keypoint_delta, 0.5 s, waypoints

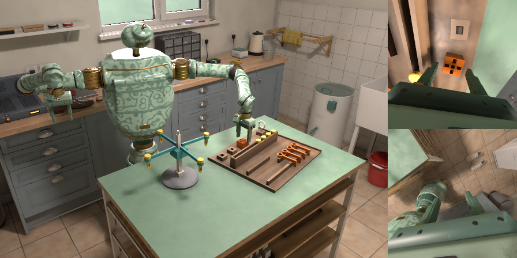R -598 629 1306, -1 100 1, -95 0 -32, 60. L 254 835 1486, 0 100 0, -60 1 80, 66. Base. Camera 904, 0 47 88, 100 1 0

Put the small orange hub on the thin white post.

R500500500 L497539501500500500499500499 B500500500
